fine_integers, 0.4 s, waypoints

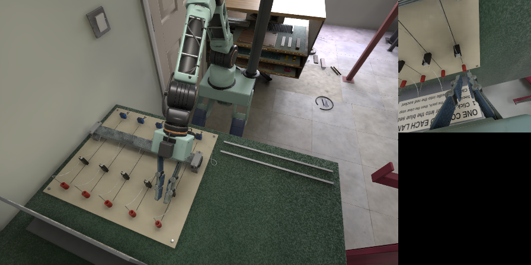R 717 23 104, 65 0 -76, -1 100 0, 16. Base. Camera 873 201 644, -58 -23 -78, -35 94 -2
71746,2263,10426,-82,24371,-7,1599,0,0,0

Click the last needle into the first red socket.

65974,2153,15681,-60,24444,-21,5600,-2,10,1
